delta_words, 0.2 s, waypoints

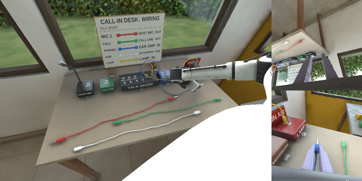R 386 487 512, 74 58 35, 41 3 -91, 14. L -490 337 17, 13 57 81, -99 0 16, 32. Base. Head -33 46. Camera 532, 0 72 69, 100 0 0

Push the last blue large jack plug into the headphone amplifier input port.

R left 19 up 68 tipaway 17 cw 5 tipleft 14 close 14 L right 0 tipaway 0 B500500500 E500500
